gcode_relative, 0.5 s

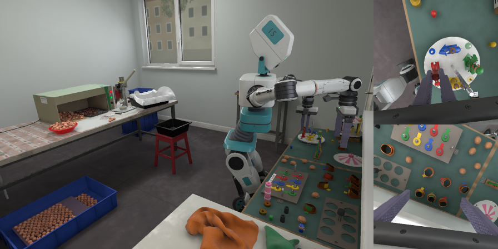R 440 -363 1002, 0 0 -100, 4 100 0, 128. L 367 197 844, 0 0 -100, 96 -29 0, 17. Base. Camera 114 -1532 1448, -33 89 -33, 94 33 -4

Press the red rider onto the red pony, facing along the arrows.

T2 G91 G1 X0.2 Y-0.2 Z-14.8 A0.0 B0.0 C0.0 S0.0
